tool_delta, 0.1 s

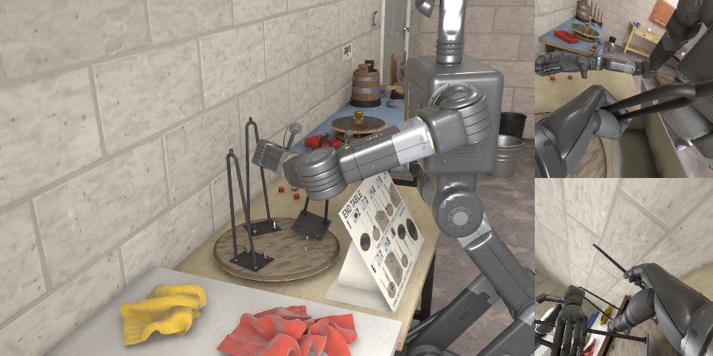R 100 604 1636, -36 -14 -92, -92 -12 38, 92, tips 15 -7 124, 21 101 125, 4 100 125, -12 100 122, -28 100 105. L 174 576 1432, 81 53 -26, -28 -4 -96, 0, tips 13 -43 121, 21 -46 124, 4 -45 125, -12 -56 120, -26 -88 109. Base. Camera 818, -2 37 93, 100 4 0

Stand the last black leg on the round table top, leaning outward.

R497480512503481497500t500500500i500500500m500500500r500499500l500501500 L496502505499504496500t507469482i497522488m501511494r500503499l498504501 B500500500
